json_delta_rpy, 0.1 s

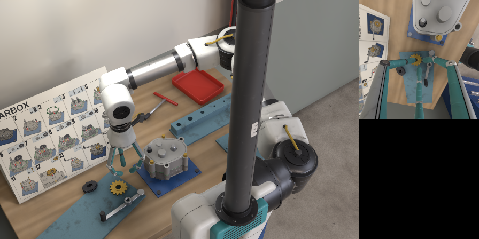R 454 38 107, 1 0 -100, -97 23 -1, 24, tips 0 -19 199, 16 9 200, -16 10 200. Base. Camera -408 406 1342, 56 -37 -74, -54 -84 1

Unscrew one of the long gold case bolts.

{"arm": {"position": {"x": -5.0, "y": -13.5, "z": 11.7}, "rotation": {"roll": 0.0, "pitch": 0.5, "yaw": -12.1}, "grip": 0.09, "thumb": {"thumb_x": 0.0, "thumb_y": -0.8, "thumb_z": 1.8}, "index": {"index_x": 3.9, "index_y": 1.7, "index_z": 2.8}, "middle": {"middle_x": -2.8, "middle_y": 1.7, "middle_z": 2.8}}}
